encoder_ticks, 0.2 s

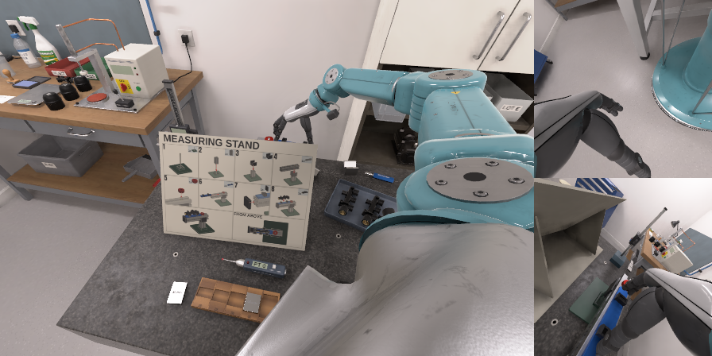R joints 67 79 -79 60 126 -52 -60, 450 -591 1019, 0 0 -100, 91 42 0, 96, tips 15 -9 124, 22 103 125, 4 103 125. L joints -26 29 -32 63 -1 -17 43, 9 325 582, -47 0 -88, -88 0 47, 96, tips 15 12 123, 21 -106 124, 4 -106 125. Torso joints 417. Base. Head -48 45. Camera 90 -61 1476, 47 -53 -71, -74 -67 0
2815,2949,1146,2736,3480,1459,1367,96,15,-9,124,22,103,125,4,103,125,1752,2381,1682,2766,2038,1860,2539,96,15,12,123,21,-106,124,4,-106,125,417,0,0,2048,1501,2560

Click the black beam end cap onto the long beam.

2834,3004,1147,2840,3424,1483,1475,87,15,-2,125,22,95,125,4,95,125,1752,2381,1682,2766,2037,1861,2539,96,15,12,123,21,-106,124,4,-106,125,417,0,0,2048,1500,2561
